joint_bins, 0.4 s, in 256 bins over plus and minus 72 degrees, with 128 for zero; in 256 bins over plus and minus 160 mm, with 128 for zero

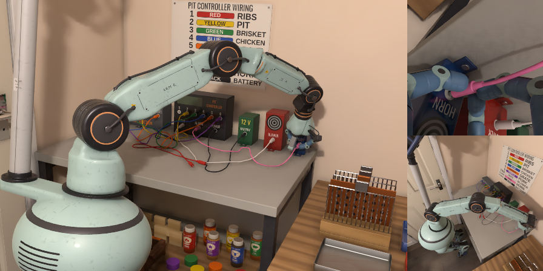R joints 37 53 54 31 57 -164, 598 -364 33, 36 15 -92, -39 92 0, 7, tips 0 -16 133, 5 8 130, -7 6 131. Torso joints 236. Base. Camera -880 -664 529, 87 39 -30, 42 -91 4

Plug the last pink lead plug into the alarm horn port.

128 127 130 129 127 127 0 128 129 127 127 127 128 128 128 127 128 128 128 128
